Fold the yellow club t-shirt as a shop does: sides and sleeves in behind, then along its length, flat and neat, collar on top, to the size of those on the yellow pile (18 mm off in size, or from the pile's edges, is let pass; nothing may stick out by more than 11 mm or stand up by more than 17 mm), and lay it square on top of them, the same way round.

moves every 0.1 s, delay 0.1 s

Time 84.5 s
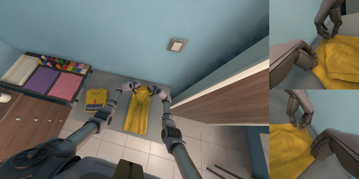C569 R538720329493600501471497596008t516537622i522560624m505561625r488562622l469563609e551642233 L509720336507600498432503427001t516457621i521444624m505440624r488438622l469437610e451643256

R500507501t500498501i500501500m500500501 L500507500m500499501
R500507500t500503499i500498500m500499500 L500507500
R500506500t499488504i500505503m500502502 L500507500
R500506499 L499505500
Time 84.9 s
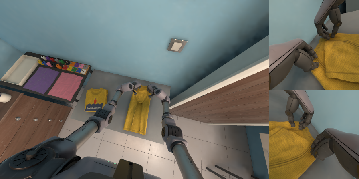C569 R538723329493600501471497596003t516541622i521558624m505560624r488562622l469563609e551641235 L509723336507600498432503427014t515467624i522439625m505439625r488438622l469437610e452642258

R502503500i500504501m500502501 L499503500
R503501500m500501500 L497502501
R503500500 L496501501
R503500499t500499500 L496500501
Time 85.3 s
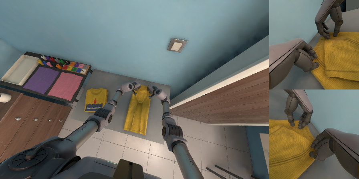C569 R539724330493600501471497596013t515533624i522562625m505561625r488562622l469563609e552640235 L508724337507600498432503427014t515468624i522439625m505439625r488438622l469437610e451642259

R503500499 L497500500
R503500499 L497500500
R503500499 L497500501
R504500499 L497500501
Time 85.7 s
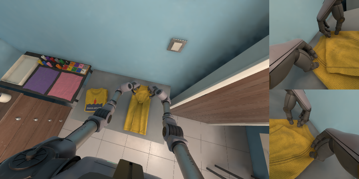C569 R540724329493600501471497596014t515532624i522562625m505561625r488562622l469563609e552640235 L506724337507600498432503427014t515468624i522439625m505439625r488438622l469437610e451642258

R504500499 L497500501
R504500500 L497500500
L498500500
R501499500 L499499500
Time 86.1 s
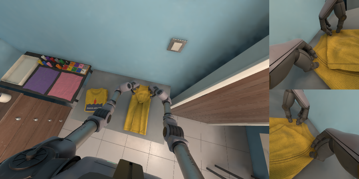C569 R541724329493600501471497596014t515532624i522562625m505561625r488562622l469563609e553640235 L505724337507600498432503427014t515468624i522439625m505439625r488438622l469437610e450643258

R500495499 L500495500
R500491499 L499492499
R500490498 L499490499
R500490497t500499500i500501500m500501500r500501500l500501500 L499489498t500501500i500499500m500499500r500499500l500499500
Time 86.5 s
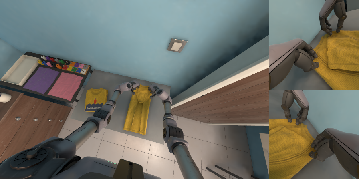C569 R541721328493600501471497596014t515532624i522562625m505561625r488562622l469563609e553642232 L505721337507600498432503427014t515468624i522439625m505439625r488438622l469437610e449644256

R501489496 L498489497
R501490494500499501500t500498500i500502500m500502500r500502500l500502500 L496489495500500499500t500502500i500498500m500498500r500498500l500498500
R501490491t500498500m500502500r500502500 L495490492500501499500t500502500i500498500m500498500
R501490486500499501500l500502500 L493490489500502499500t500502500r500498500
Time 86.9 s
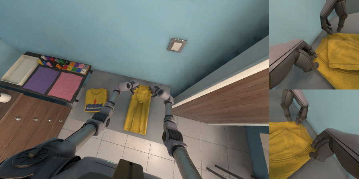C569 R542716326492600502470496595018t515531624i522563625m505563625r488564622l468564609e552645227 L503716335508600498431504427018t515469624i522437625m505437625r488437622l468435610e447646252

R502490482500499502500t500497500i500502500m500502500r500503500l499502500 L490490484t500503500i500498500m500498500r500497500l500498500
R502490478501498502500t500498500r500502500 L489490481499501498500t500502500
R503490475t500497500i500503500m500503500r500503500l499503500 L488490479499501498500t500503500i500497500m500497500r500497500l499497500
R503491475500499501500 L487490479
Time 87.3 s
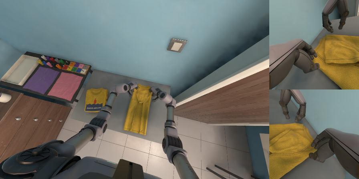C569 R542712318491600503469495595022t515528624i522565625m505565625r488566622l468566609e552648219 L500712328509600497430505429022t515472624i522435625m505435625r488434622l468434610e443649245

R501494484i500502500 L491494486500501499500
hold
hold
L500500501
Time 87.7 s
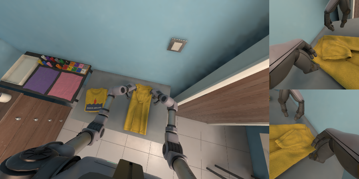C569 R543710313490599502468495595025t515527624i522567625m505567625r487568622l467568609e552650211 L497710324511599498429506429026t515473624i522433625m505433625r487432622l468432610e439651239

hold
hold
hold
L500501500
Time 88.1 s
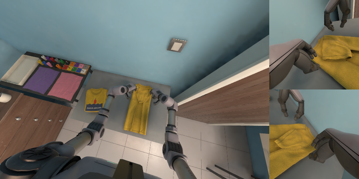C569 R543710313490599502468495595025t515527624i522567625m505567625r487568622l467568609e552650211 L497710324510599497429506429026t515474624i522433625m505433625r487432622l468432610e439651239

hold
hold
hold
R498499491t500499500m500501500 L498499491t500501500i500499500m500499500l500499500
R496499481i500501500r500501500l500501500 L495498481r500499500
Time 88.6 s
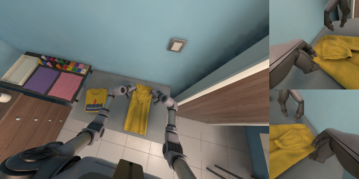C569 R543710313490599502468495595025t515527624i522567625m505567625r487568622l467568609e552651210 L497710324510599497429506429026t515474624i522433625m505433625r487432622l468432610e439651237

R493500473500500501500 L493499474
R493499472t500498500i500501500m500501500r500502500l500501500 L494499472t500501500i500499500m500499500l500499500
R493498471r500501500l500501500 L494498471
R492499469i500501500m500501500r500501500l500501500 L494499468t500502500i500499500m500499500r500499500l500499500
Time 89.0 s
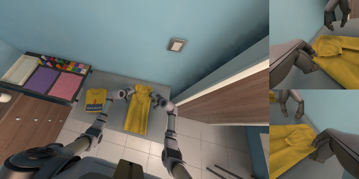C569 R540709303489599503468494595027t515526624i522568625m505568625r487569622l467569609e550652201 L494709314510599498429506429027t515474624i522432625m505432625r487431622l467431610e436653229

R491499466m500501500 L492499465i500499500m500499500l500499500
R490499464500499501500t501499500i500502500m500502500r500501500l500502500 L492499463i500498500m500498500r500498500l500498500
R490500463r500501500 L493499463t500501500
R490500462t500498500i500502500r500502500 L493500462499500499500t500502500i500498500m500498500r500498499l500498500
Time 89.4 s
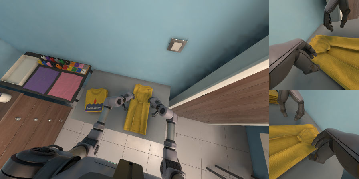C569 R536709287489599503468494594031t515524624i523570625m505570625r487570622l467571609e546653183 L491709298510599498429506429031t515476624i523430625m505430625r487430622l467429610e431653210

R490500460m500501500l500501500 L493500460
R490500460500500501500 L492500460r500499500
R489501459500501501500 L493501458
R488503458 L493503456501500499500
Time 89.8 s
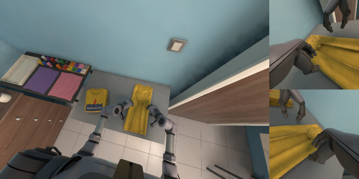C569 R532709270488599503468493594033t515523624i523571625m505571625r487572622l467572609e542650166 L487709281511599497430506429034t515478624i523429625m505429625r487428622l467428610e428649194

R486505457501501500500 L494505455501499499500
R484506455 L494507453
R484508455501501500500 L495508454500499500500
R485509459 L495509457501499500500
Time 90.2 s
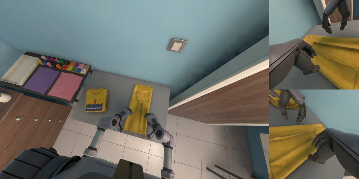C569 R525711251488599504469492595034t515523624i523571625m505571625r487572622l467572609e535642149 L485711261512599498430507429034t515478624i523429625m505428625r487428622l467428610e427641176

R487510465500501500500 L496509462501499500500
R489510470500501500500 L496510467500499500500
R491510476501501500500 L497510475500499500500
R493509482 L497509482501499500500
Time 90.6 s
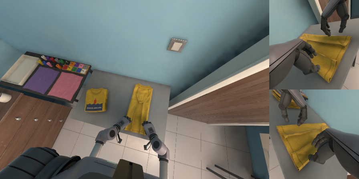C569 R520715237488599505471491595034t515523624i523571625m505571625r487572622l467572609e528635140 L483715245512599499431508428034t515478624i523429625m505428625r487428622l467428610e429633165

R496508487 L498508487
R498508491 L498508491
R499508493 L498508492
R498507494 L498507494
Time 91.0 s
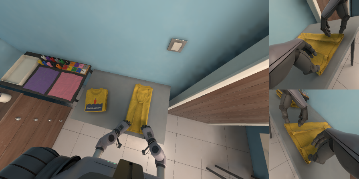C569 R518718232488599506471491595034t515523624i523571625m505571625r487572622l467572609e527633138 L482718241512599500432509427034t515478624i523429625m505428625r487428622l467428610e430632162

R499507495 L499507495
R499506497 L500506497
R499506498 L500505498
R500505499 L500505499
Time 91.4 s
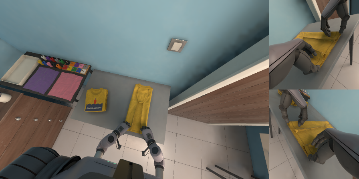C569 R518721230488599506471491595034t515523624i523571625m505571625r487572622l467572609e526633139 L481721238512599500432508427034t515478624i523429625m505428625r487428622l467428610e431631162

hold
hold
R500500500
hold
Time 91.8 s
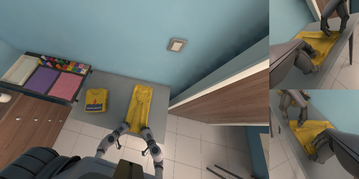C569 R518722229488599506471491595034t515523624i523571625m505571625r487572622l467572609e526633139 L481722238512599500432508427034t515478624i523429625m505428625r487428622l467428610e431632162

hold
hold
hold
L500499501
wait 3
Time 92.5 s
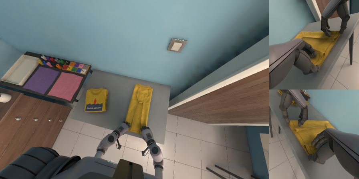C569 R518722229488599506471491595034t515523624i523571625m505571625r487572622l467572609e526633139 L481722238512599500432508427034t515478624i523429625m505428625r487428622l467428610e431632162

hold
R500501500 L500502500
R500504501 L501504500
R500506501 L501506501
R500506501 L500507501
R500506501 L500507501
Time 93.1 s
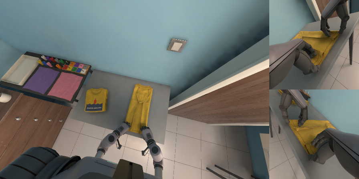C569 R518724230488599506471491595034t515523624i523571625m505571625r487572622l467572609e526634140 L482724238512599500432508427034t515478624i523429625m505428625r487428622l467428610e432633163

R500506501 L500506500
R500505501 L500506500
R500505500 L500505500
R500504500 L500504500
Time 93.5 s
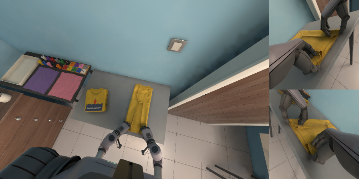C569 R518725230488599506471491595034t515522624i523571625m505571625r487571622l467572609e526635141 L482725239512599500432509427034t515478624i523429625m505429625r487428622l467428610e432633164

R500503500 L500503500t500500501
R500502500t500500501 L500502500
R500501500 L500501500
Rm500502501 Lr500500499
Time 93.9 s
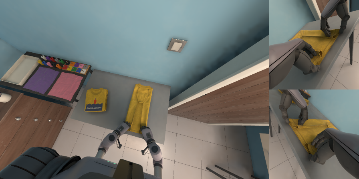C569 R518725230488599506471491595034t515522624i523571625m505571625r487571622l467572609e526635141 L482725239512599500432508427034t515478624i523429625m505429625r487428622l467428610e432633164

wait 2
Lr500500501
Lr500500501
hold
Lm500499501
hold
Rt500502500i500498500m500499500r500499500l500499500 Lt500498500i500502500m500501500r500502500l500502500
R500502501t500506499r500495500l501496500 Lt501494499i500503500r500505500l501505500
R499502501501501500500t501514497i500494499m500497499r501494500l501494500 L501502501t501484497i499508499m500504499r501506500l501506500
R499502502t502525493i499489497m500493498 L502502502500500499500t502473492i499513497m500508498r500505500
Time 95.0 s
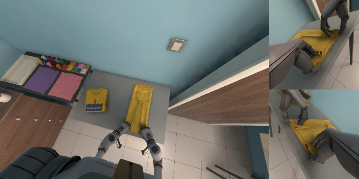C569 R518725230488599506471491595030t515525624i523570625m505570625r487569622l467570609e525635141 L482725239512599500432508427030t515475624i522431625m505430625r487431622l467431610e432633164

R499502501t503532487i499483495m500491497r500496500l501497500 L501501501501500499500t503466486i499519494m500511497r500504500l501503500
R500502501501500500500t503528487i499484495m500490497r500497500l501497500 L501502501i499515495m500510498r500504500l501504500
R500502501t502518491i499488496m500492498r500496500l501497500 L501502500501500499500t502486494r500505500l501505500
R499502501501500501500t502514493l501497500 L501502501t502490496i499511497
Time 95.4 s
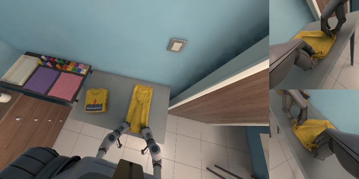C569 R518726231488599508472489595000t517548618i522561623m505563623r488564622l468565609e525635141 L482726240513599502432510427000t516454619i522439624m505438623r488437622l468436610e433634164

R499502501501500501500t502516492i499485495m500492498r500496500l501497500 Lm500505499r500504500l501503500
R499502502t502515492m500492498l501497500 L501502501500499499500t501491497m500505499r500504500l501503500
R499502502501500500500t502517492i499484495m500491498r500497500l501497500 L501503501501499499500t501488495i499512496m500505499r500504500
R499503501t503519490i499483494m500491497r500497500 L502503501501500499500i499513496m500505499l500502500
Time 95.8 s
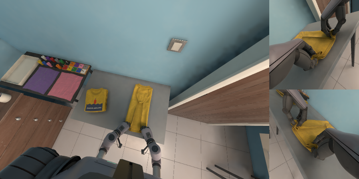C569 R518726232488599509472487595000t517547618i522561624m505562624r488560622l469561610e524635142 L483726240515599503433512427000t516454620i522439624m505440624r488440622l469441610e434634164

R499503501501500501500t503520489i499482493m500491497l500498500 Lt502483492i499516495m500506498r500503499l500502500
R499502502501500501500t503522488i498481493m500490497r500498500l500498500 L502502501500500499500t503477488i498519493m500508497
R499502502501500501500 L502502501501500499500t503476487i498520492m500509497r500503500l500502500
R499502502501500501500i498481492r500499500 L502502502501500499500t504475486i498521491
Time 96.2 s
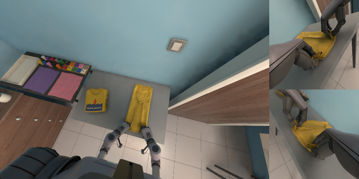C569 R517726233487598512472485595000t516547619i522561625m505561624r488558621l470558610e524635142 L484726241516599504433514427000t516454620i522440625m505441624r488443622l470443610e435634164

R499503502501500501500t503524487i498480492m500489496r500498500l500499500 L501503501501500499500t504474485m500510496r500503500l500502500
R499503501501500500500l500499500 L501503501501500499500
R499502500501500500500l500499500 L501502500501500499500i498522491
Ri498479491r500499500l500499500 Lm500510496r500502500
